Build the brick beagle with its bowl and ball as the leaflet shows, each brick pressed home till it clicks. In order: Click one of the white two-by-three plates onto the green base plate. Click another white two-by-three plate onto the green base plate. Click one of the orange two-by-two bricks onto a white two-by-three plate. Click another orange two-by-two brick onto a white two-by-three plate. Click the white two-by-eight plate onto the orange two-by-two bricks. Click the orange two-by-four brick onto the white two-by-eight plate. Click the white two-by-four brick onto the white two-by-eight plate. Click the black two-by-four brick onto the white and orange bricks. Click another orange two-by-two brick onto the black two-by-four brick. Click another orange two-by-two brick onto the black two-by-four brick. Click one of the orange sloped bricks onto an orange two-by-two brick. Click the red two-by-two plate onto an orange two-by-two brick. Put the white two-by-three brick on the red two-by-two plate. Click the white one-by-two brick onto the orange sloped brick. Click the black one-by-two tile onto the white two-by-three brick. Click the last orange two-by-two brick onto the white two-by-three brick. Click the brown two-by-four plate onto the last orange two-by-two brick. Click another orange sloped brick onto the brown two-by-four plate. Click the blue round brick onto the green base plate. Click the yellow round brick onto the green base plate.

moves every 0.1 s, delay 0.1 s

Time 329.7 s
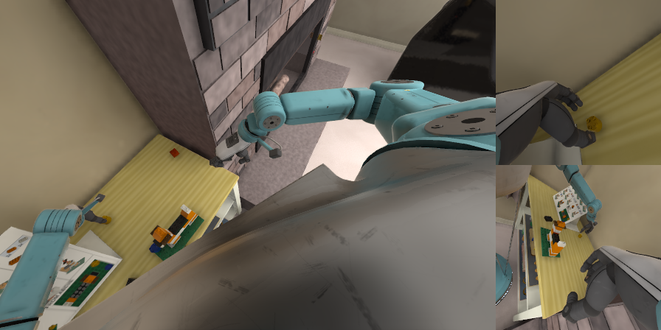C562 R485614313499600500402499479030t516516607i516578608m506543574e580563327 L357654278501600500595499470056t515489624i524418626m507417625e400589202

L499504501
L500502500
hold
hold
hold
L499506499500501501500t500494500i500505500m500505500
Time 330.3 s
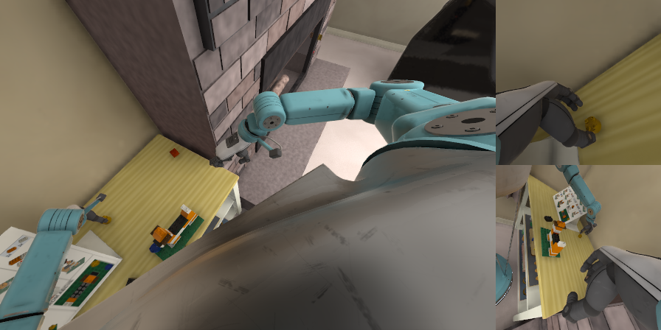C562 R485614313499600500402499479030t516516607i516578608m506543574e580563327 L357655279501600500595499470056t515489624i524418626m507417625e401590202

L499513498500502500500
L499516499500502500500t500494500i500505500m500505500e500500502
L499515499500502500500t500496500i500505500m500505500
L499512499t500496500i500505500m500505500
L501510500t500496500i500505500m500505500
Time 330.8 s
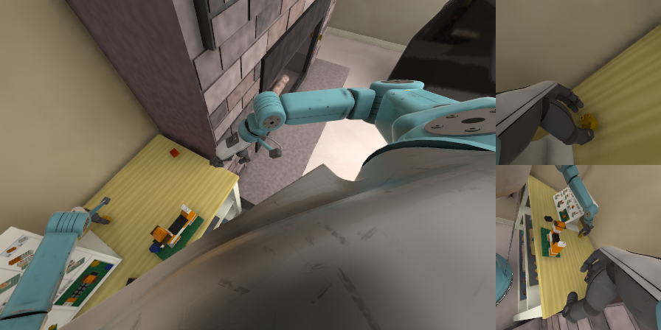C562 R486614313499600500402499479030t516516607i516578608m506543574e580563327 L356661278500600500594500467044t515482624i524424626m507423625e401590203

L501507500t500496500i500506500m500505500
L500504500t500496500i500505500m500505500
Lt500496500i500506500m500505500
Lt499496500i500506500m500505500
Lt499496500i500506500m500505500
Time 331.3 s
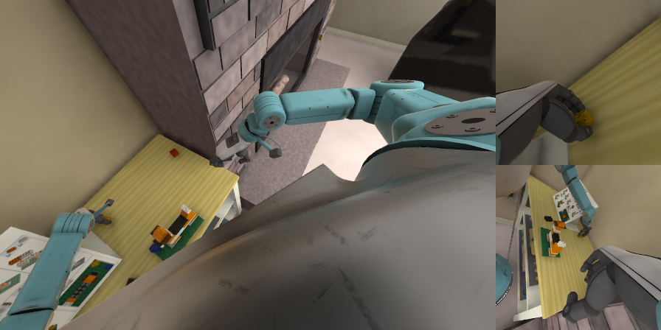C562 R485614313499600500402499479030t516516607i516578608m506543574e580563327 L356664278500600500594500467030t516477625i524432626m507431625e402591205

Lt499500500i500501500m500505500
Lt500498500i500502500m500501500
Lt501487497i499507498m500504498
L500499500t502477494i498511497m499508496
L500495500t503477493i498511496m499509496
